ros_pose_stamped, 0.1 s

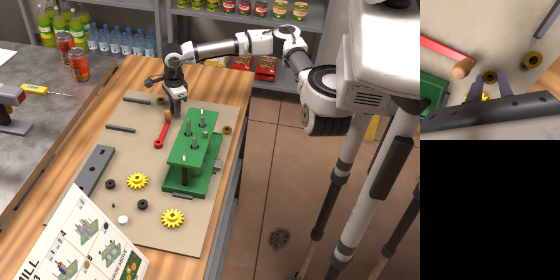R 712 -236 31, 0 0 -100, 64 -77 0, 30. Base. Camera 372 836 938, 14 -72 -68, -98 -22 3
pose: {position: {x: 0.7122, y: -0.2359, z: 0.0308}, orientation: {x: -0.940, y: -0.342, z: -0.001, w: 0.002}}
gripper: {position: 0.0304}
base: {forward: 0.0000, left: 0.0000, turn_left: 0.000}

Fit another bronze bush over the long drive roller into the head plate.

pose: {position: {x: 0.7122, y: -0.2359, z: 0.0368}, orientation: {x: -0.940, y: -0.342, z: -0.001, w: 0.002}}
gripper: {position: 0.0000}
